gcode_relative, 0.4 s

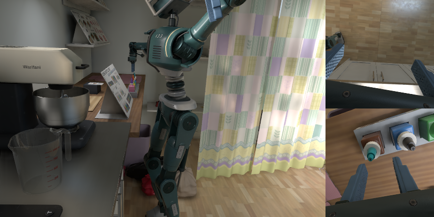R 53 -787 1021, 0 -1 -100, 35 94 0, 42. L 143 607 1383, -29 13 -95, 42 91 0, 110. Base. Camera 533 1240 1321, -34 -89 -30, -94 34 5

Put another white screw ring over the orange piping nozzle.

T1 G91 G1 X61.3 Y43.3 Z9.7 A0.2 B0.3 C27.3 S42.0
